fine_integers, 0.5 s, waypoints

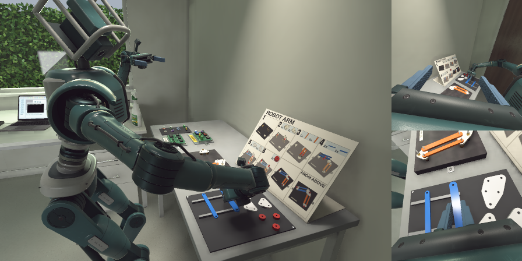R 480 -294 27, -1 65 -76, 100 2 0, 19. L 305 277 453, 59 -81 -7, -81 -58 -12, 110. Base. Camera 170 -864 523, 28 89 -36, 96 -29 2
48042,-29358,2722,-17886,-18339,-6587,1912,30512,27742,45308,16973,-9938,16806,11000,0,0,0

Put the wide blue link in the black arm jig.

49210,-21833,7984,-16875,-19089,-6216,11,30490,27760,45308,16970,-9936,16808,11000,2,-9,1
